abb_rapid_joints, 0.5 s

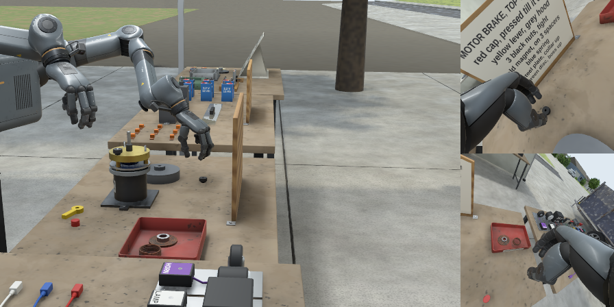R joints 127 84 -116 117 81 -67 79, 604 -264 292, 1 1 -100, 93 -37 0, 33, tips 17 22 123, 26 71 124, 6 71 124, -13 40 67. L joints 92 74 -106 110 55 -45 78, 643 222 94, 0 0 -100, -100 -3 0, 33, tips 17 -22 123, 26 -72 124, 6 -71 125, -13 -40 67. Torso joints 543. Base. Camera 1490 -1343 591, -40 87 -27, 91 42 1
T_ROB_R: MoveAbsJ [127.1,84.2,-116.4,116.8,81.0,-66.9,78.7], vmax, fine, tool0;
T_ROB_R: g_MoveTo 33.2;
T_ROB_R: Set_thumb [16.5,21.7,123.3];
T_ROB_R: Set_index [25.8,71.3,124.5];
T_ROB_R: Set_middle [5.6,71.4,124.5];
T_ROB_R: Set_ring [-13.1,40.0,66.5];
T_ROB_L: MoveAbsJ [91.5,73.8,-106.5,110.3,54.9,-45.1,77.6], vmax, fine, tool0;
T_ROB_L: g_MoveTo 33.0;
T_ROB_L: Set_thumb [16.8,-22.0,123.2];
T_ROB_L: Set_index [25.8,-71.7,124.4];
T_ROB_L: Set_middle [5.6,-71.4,124.6];
T_ROB_L: Set_ring [-13.1,-40.0,66.8];
Set_torso [542.8];
Set_base [0.0,0.0,0.0];

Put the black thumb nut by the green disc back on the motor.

T_ROB_R: MoveAbsJ [127.1,84.2,-116.4,116.8,80.9,-67.0,78.7], vmax, fine, tool0;
T_ROB_R: g_MoveTo 32.9;
T_ROB_R: Set_thumb [16.6,21.7,123.3];
T_ROB_R: Set_index [25.9,71.2,124.4];
T_ROB_R: Set_middle [5.6,71.4,125.0];
T_ROB_R: Set_ring [-13.1,40.1,66.6];
T_ROB_L: MoveAbsJ [88.6,67.8,-105.4,104.2,52.3,-53.8,91.8], vmax, fine, tool0;
T_ROB_L: Set_thumb [16.9,-22.0,123.2];
T_ROB_L: Set_index [25.8,-72.4,124.6];
T_ROB_L: Set_middle [5.6,-71.1,124.2];
T_ROB_L: Set_ring [-13.1,-39.8,67.2];
